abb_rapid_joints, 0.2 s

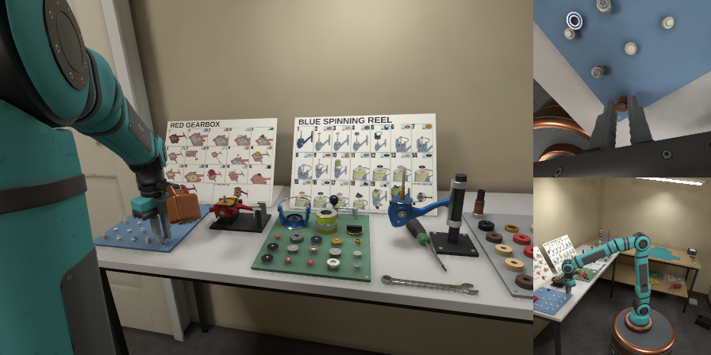R joints -29 6 111 0 63 138, 601 301 26, 0 0 -100, 95 -32 0, 15. Base. Camera -18 -216 430, 89 31 -33, 31 -95 -7
MoveAbsJ [-29.2,5.8,110.9,-0.1,63.1,137.8], vmax, fine, tool0;
g_MoveTo 15.4;
Set_base [0.0,0.0,0.0];

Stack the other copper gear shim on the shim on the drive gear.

MoveAbsJ [-26.8,5.9,106.8,-0.1,67.1,138.9], vmax, fine, tool0;
g_MoveTo 13.3;
